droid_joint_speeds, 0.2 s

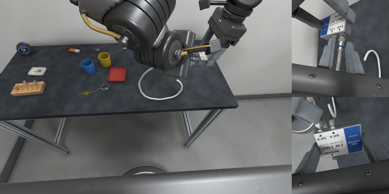R joints 127 39 -111 110 -70 32 75, 491 -228 1044, 0 22 -98, 100 -1 0, 74. L joints 125 -5 -105 118 -45 -31 -83, 458 -168 1056, 54 -61 -58, -63 16 -76, 20. Torso joints 659. Camera 122 -5 1343, 57 -3 -82, -6 -100 0

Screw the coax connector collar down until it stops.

[-0.01, 0.00, 0.00, 0.01, 0.00, -0.01, 0.00, 0.41, 0.27, 0.27, 0.12, 0.25, 0.00, 0.41, 0.37, 0.81, 0.004]
